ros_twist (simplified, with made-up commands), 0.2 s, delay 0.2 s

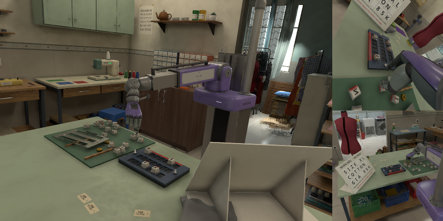R 699 7 107, 1 0 -100, 46 89 1, 13, tips 15 25 122, 15 70 123, 6 36 87, -9 31 78, -18 32 70. Base. Camera 1357 857 518, -68 -68 -27, -72 69 8

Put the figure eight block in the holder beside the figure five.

twist: {linear: {x: -0.065, y: -0.135, z: -0.075}, angular: {x: -0.02, y: 0.00, z: 0.70}}
gripper: {position: 0.014}
thumb: {thumb_x: 0.000, thumb_y: 0.000, thumb_z: 0.000}
index: {index_x: 0.000, index_y: 0.000, index_z: 0.000}
middle: {middle_x: 0.000, middle_y: 0.000, middle_z: 0.000}
ring: {ring_x: 0.000, ring_y: 0.000, ring_z: 0.000}
little: {little_x: 0.000, little_y: 0.000, little_z: 0.000}
cmd_vel: {linear: {x: 0.000, y: 0.000}, angular: {z: 0.00}}
